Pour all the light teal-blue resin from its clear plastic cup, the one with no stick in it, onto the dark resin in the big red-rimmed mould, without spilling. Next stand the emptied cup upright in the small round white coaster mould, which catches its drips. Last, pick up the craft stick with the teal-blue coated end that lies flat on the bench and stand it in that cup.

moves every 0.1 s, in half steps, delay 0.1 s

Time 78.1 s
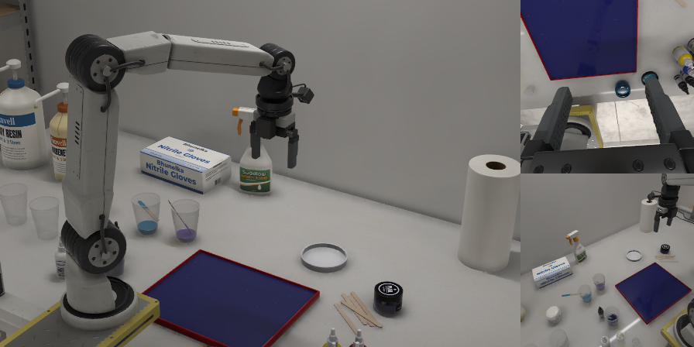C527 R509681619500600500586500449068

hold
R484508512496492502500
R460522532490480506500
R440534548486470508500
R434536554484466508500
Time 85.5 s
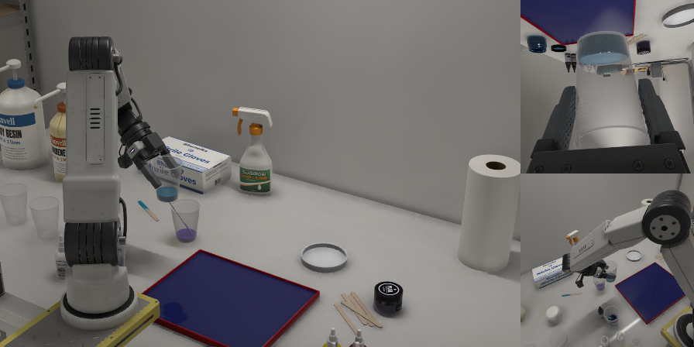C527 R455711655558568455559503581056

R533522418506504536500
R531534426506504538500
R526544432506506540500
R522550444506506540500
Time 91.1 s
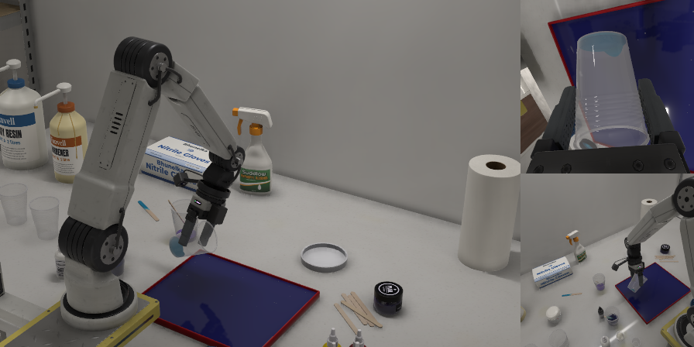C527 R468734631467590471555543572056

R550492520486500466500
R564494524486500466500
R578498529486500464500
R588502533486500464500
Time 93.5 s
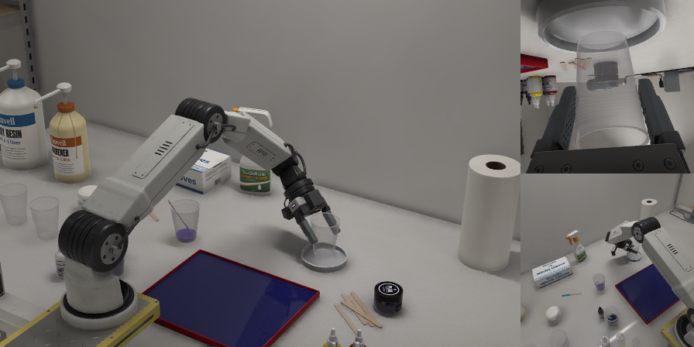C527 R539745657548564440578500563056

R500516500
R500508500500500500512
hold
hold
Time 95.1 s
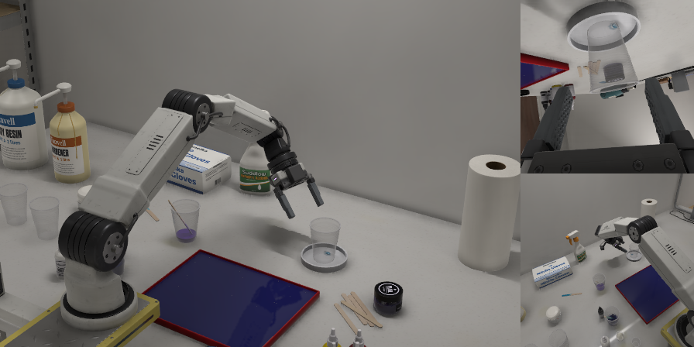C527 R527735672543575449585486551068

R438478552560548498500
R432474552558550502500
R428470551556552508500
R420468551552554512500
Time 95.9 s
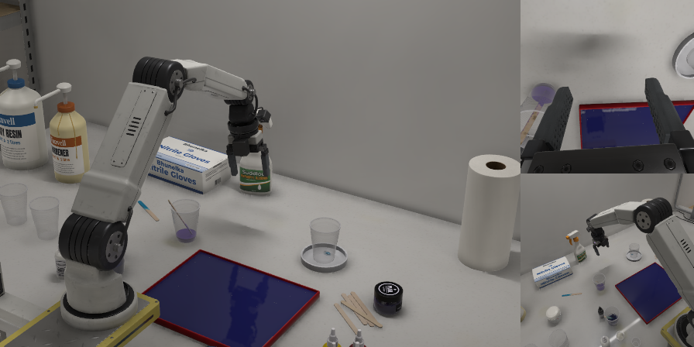C527 R494723693512599499592489462068

R392478531530560530500
R388488525526560534500
R388498521520562536500
R392508517514564538500
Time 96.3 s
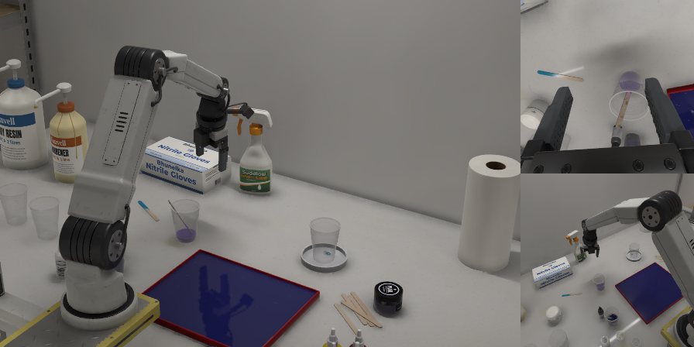C527 R470720699493598519565519426068

R398516513508564538500
R410526511502564540500
R422534509498566540500
R434540508496566538500
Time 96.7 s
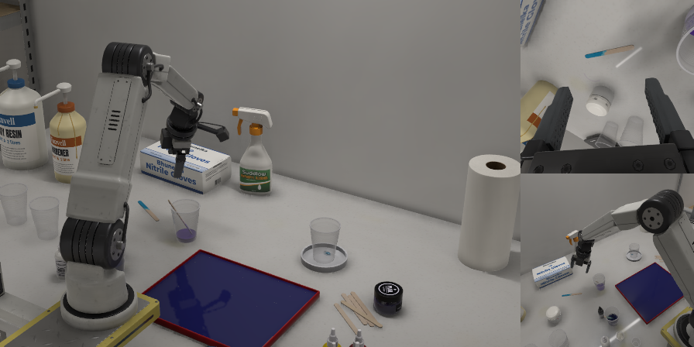C527 R450724702478593530516534407068

R446544508492566536500
R458548510490566534500
R468550510488568534500
R478552510488568532500
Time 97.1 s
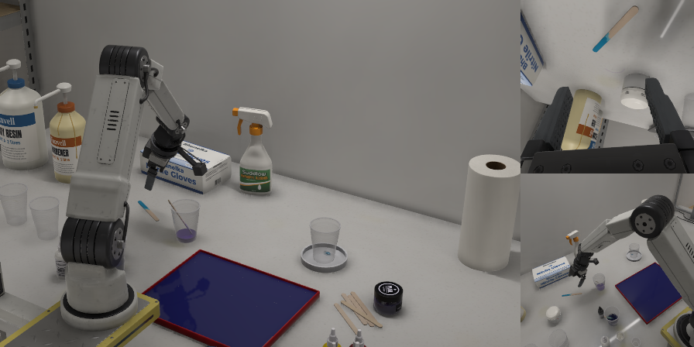C527 R439733704472588537462526411068

R488554510488568530500
R496554510488566528500
R500548508488560526500
R502530506492538516500
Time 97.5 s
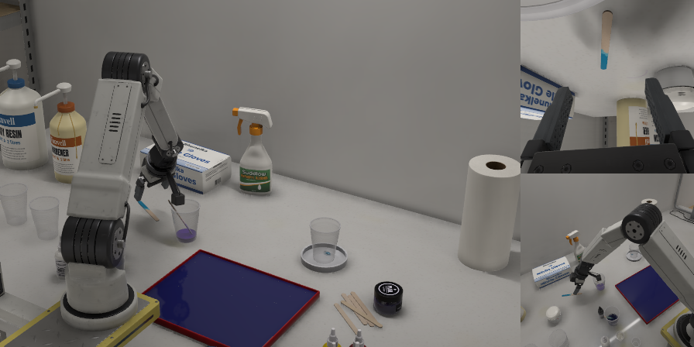C527 R437745706472586543421505439068

hold
R500500500500502500500
hold
R500502500498500498462
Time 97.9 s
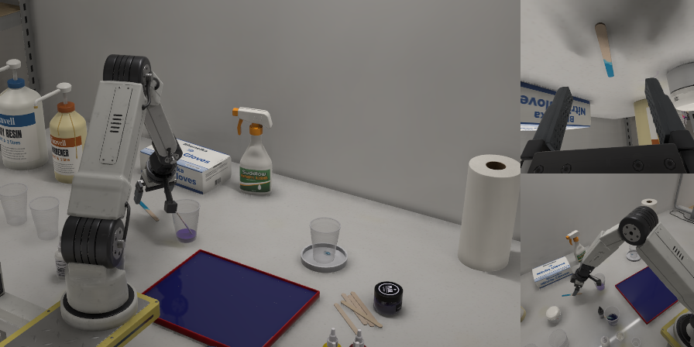C527 R437747706474586544414500449068

R502510498490500494500
R502520494480498488500
R502522490474498486500
R504518492472500484500
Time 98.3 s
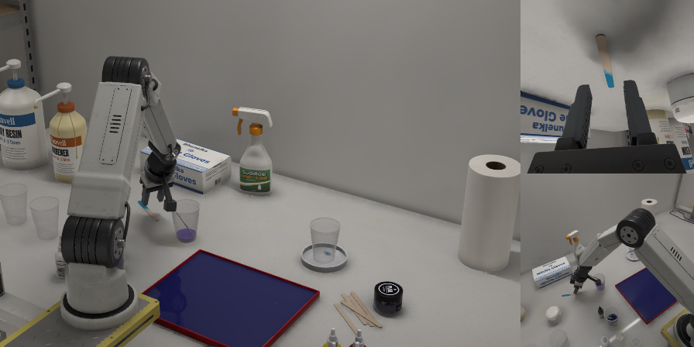C527 R437750705478591535415500448030

R506518492472502482500
R506518492472500482500
R506522494474500484500
R504524496480500488500
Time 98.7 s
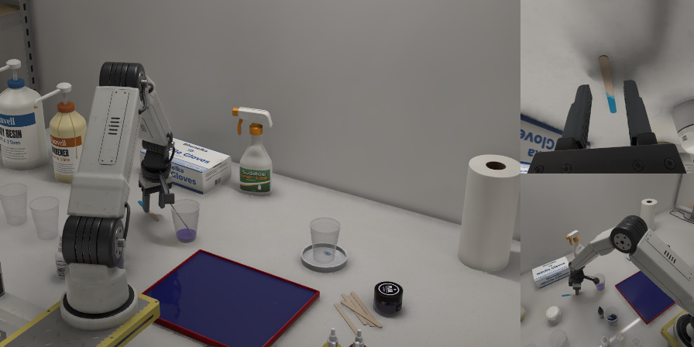C527 R438754704490598516415500448030

R502526496488500492500
R500522498
R500518500
R500514500
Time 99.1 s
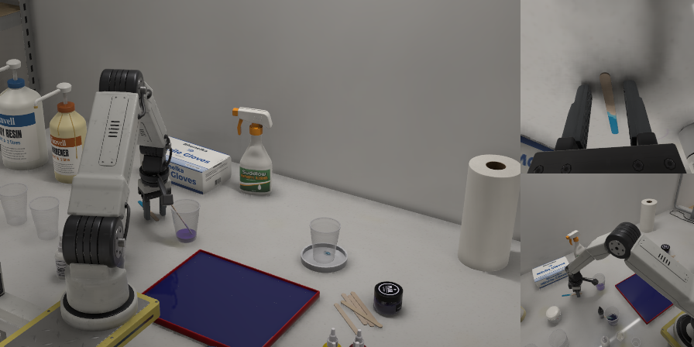C527 R439759703495600509414500448030

hold
R500506500500500502470
hold
hold
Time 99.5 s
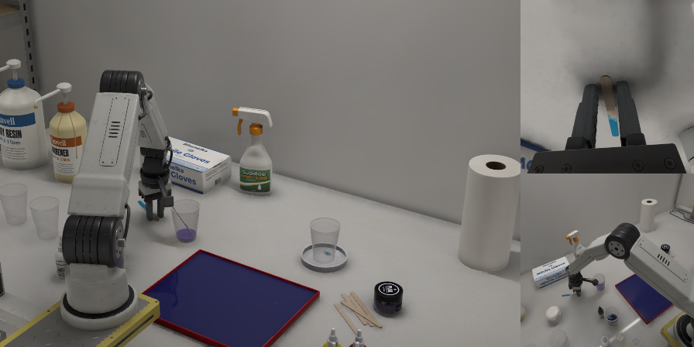C527 R439759704494599509414500448009

hold
R498504498
R498484498
R498460498
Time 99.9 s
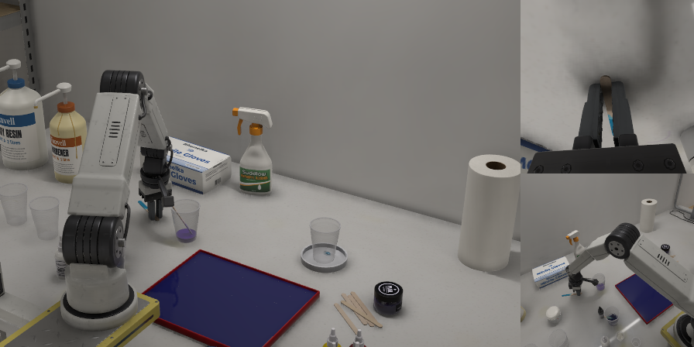C527 R439759703494599509415500448009

R500442500
R500440500
R500458500
hold
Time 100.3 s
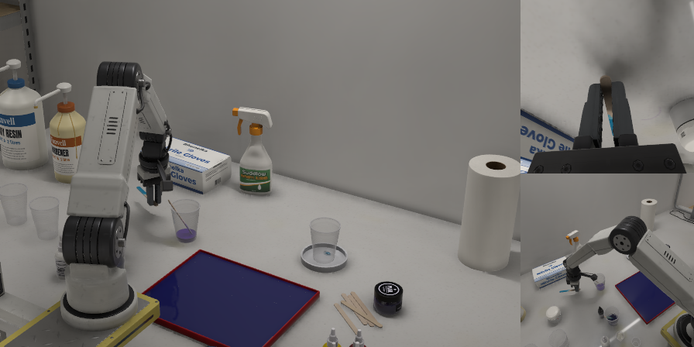C527 R439748703494599509414500448009

hold
hold
R512468494492500494500
R524436486484498488500
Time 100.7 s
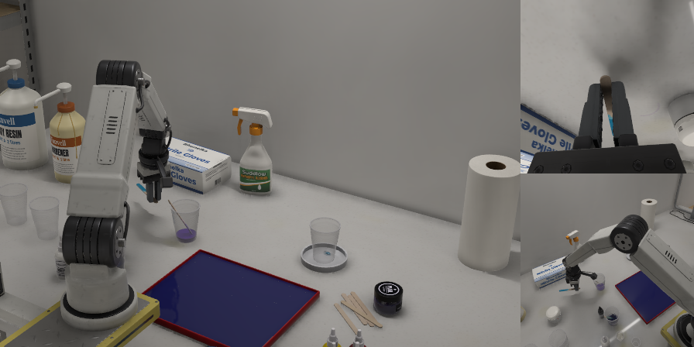C527 R439747703495600508414500448009

R542420478478494486500
R558424470476494486500
R572430465474494484500
R578438461474494482500
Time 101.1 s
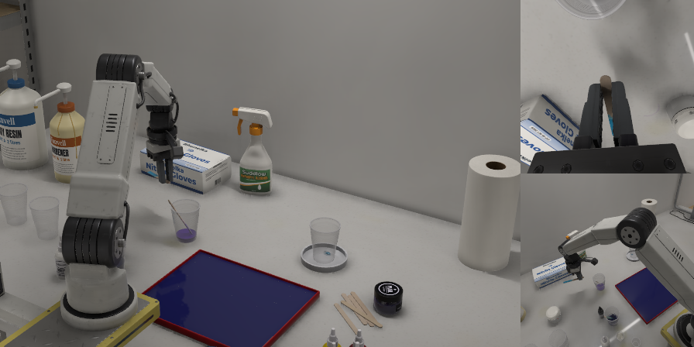C527 R449731698505600493416500445009

R584448459474496482500
R588456457476496484500
R592462455476494484500
R594464455476494482500
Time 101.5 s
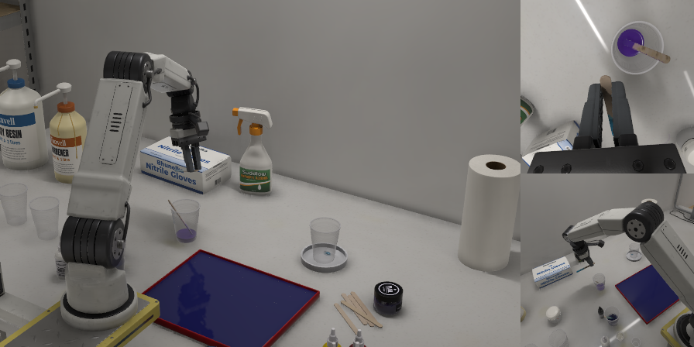C527 R467720689518595475418500442009

R594470455474494482500
R594474453474494482500
R596478453476494482500
R596480455476494480500
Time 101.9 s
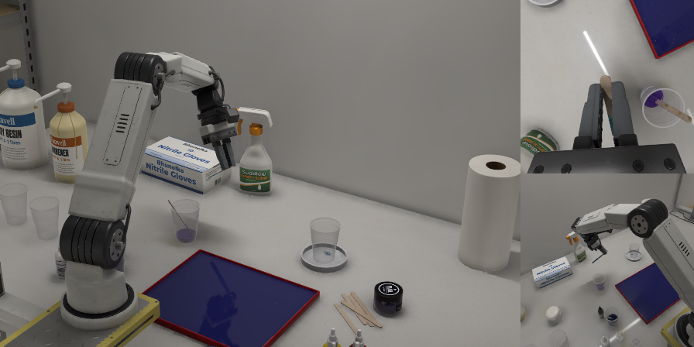C527 R487714679531586460421500439009

R596484455476494480500
R596486455476494480500
R598488455478494480500
R598488455478494480500
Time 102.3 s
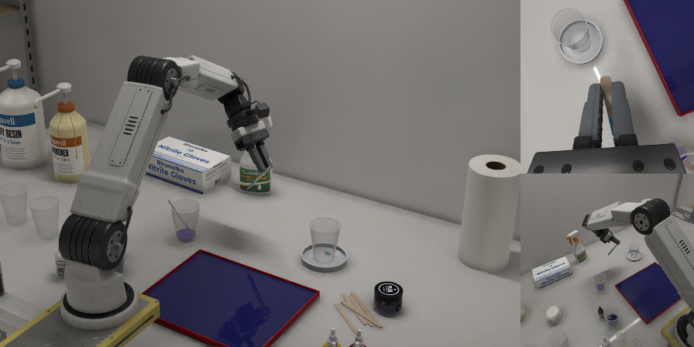C527 R508710670545573448424500435009

R596492453478494480500
R596494455478494480500
R590498459478494482500
R582502463480496484500
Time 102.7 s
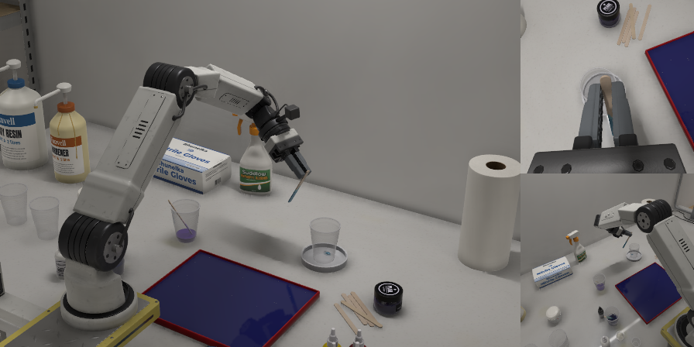C527 R529709660556556439426500432009

R566506468484496486500
R550508476490496488500
R526506488494498494500
R508502496498500498500
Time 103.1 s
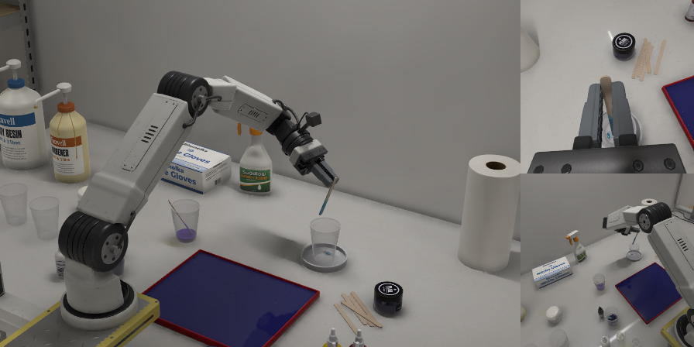C527 R541710654562544436428500430009

hold
hold
R500528502
R500556502
